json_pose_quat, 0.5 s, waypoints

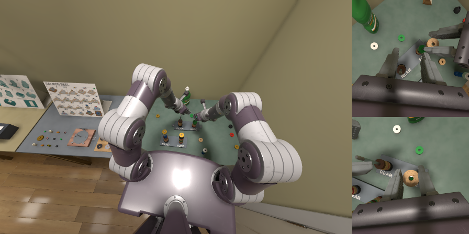R 484 -55 184, 44 31 -85, 58 -82 0, 33. L 486 25 234, 41 -41 -82, -71 -70 0, 47. Base. Camera 10 13 915, 51 10 -86, 18 -98 0
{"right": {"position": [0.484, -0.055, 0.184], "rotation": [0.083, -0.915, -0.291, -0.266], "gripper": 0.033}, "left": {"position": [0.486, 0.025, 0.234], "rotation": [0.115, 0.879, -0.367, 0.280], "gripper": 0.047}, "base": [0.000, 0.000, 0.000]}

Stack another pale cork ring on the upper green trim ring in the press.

{"right": {"position": [0.488, -0.052, 0.174], "rotation": [0.083, -0.915, -0.290, -0.268], "gripper": 0.027}}
